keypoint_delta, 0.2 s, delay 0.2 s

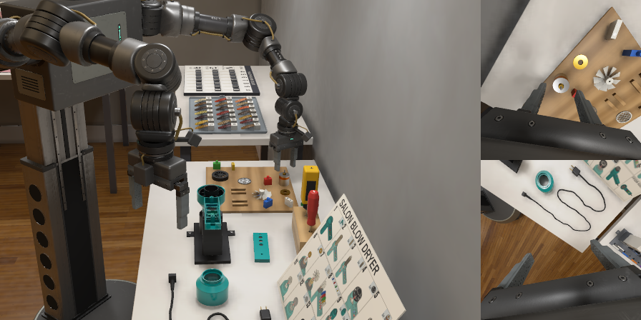R -145 550 922, 0 100 0, 80 0 -60, 110. L 174 816 1696, 0 100 0, -84 0 -54, 56. Base. Camera 900, 1 43 90, 100 -2 0

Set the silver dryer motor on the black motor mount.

R501500500 L500534499509499507492499496 B500500500
